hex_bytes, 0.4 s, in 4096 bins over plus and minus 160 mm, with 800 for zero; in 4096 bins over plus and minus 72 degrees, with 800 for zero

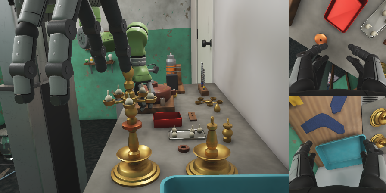R -70 49 289, 0 100 0, 31 0 95, 126, tips 18 -74 147, 18 74 147, -18 74 147, -18 -74 147. L -31 291 933, 0 100 -1, 56 -1 -83, 51, tips 19 34 146, 18 -34 146, -18 -34 147, -18 34 147. Base. Camera 391, -2 27 96, 100 6 0

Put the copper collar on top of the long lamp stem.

8068047FD80080080000080080080080080080080080080080080080087450FA288067FD72A96D800800800800800800800800800800800800800800800
